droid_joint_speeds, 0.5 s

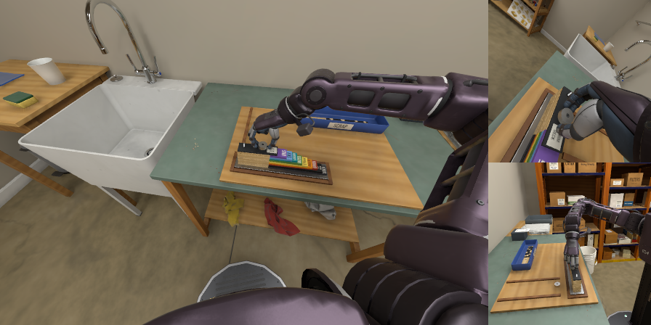R joints 115 59 -114 117 106 -47 -10, 447 -130 961, 0 0 -100, 47 88 -1, 29, tips 12 19 105, 20 60 105, 5 60 106, -9 34 54, -18 33 50. Torso joints 590. Base. Camera 125 -16 1305, 61 -11 -78, -18 -98 0

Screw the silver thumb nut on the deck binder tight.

[-0.29, -0.48, 0.20, -0.85, 0.96, -1.09, -2.37, 0.64, 0.000, 0.000, 0.000, 0.000, 0.000, 0.000, 0.000, 0.000, 0.000, 0.000, 0.000, 0.000, 0.000, 0.000, 0.000, 0.001, 0.000, 0.000, 0.000]
